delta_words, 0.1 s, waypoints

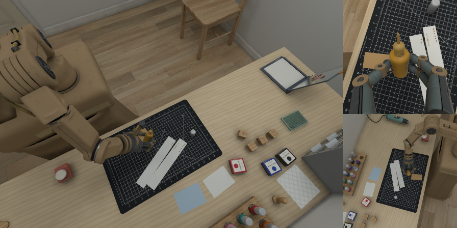R -95 604 176, 42 83 38, 72 -5 -69, 24, tips 0 -20 122, 10 19 123, -10 19 123. Camera 698, -1 91 42, 100 1 0

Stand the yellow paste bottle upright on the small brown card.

R left 14 down 5 away 16 tipaway 10 ccw 4 tipright 7 close 14t500509497i500494499m500494499
